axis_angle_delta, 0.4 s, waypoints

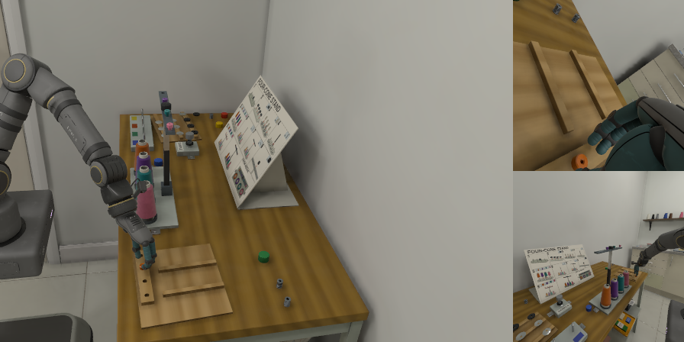R 421 -206 42, 0 -2 -100, 50 -86 2, 26, tips 12 20 105, 17 58 105, 4 59 106. Base. Camera 414 -1036 780, 25 82 -51, 97 -24 10

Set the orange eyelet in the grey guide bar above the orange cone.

position: 0.0 0.0 -1.4; gripper: 2.6; thumb: 0.0 0.1 0.0; middle: 0.0 0.0 0.0
base: 0.0 0.0 0.0
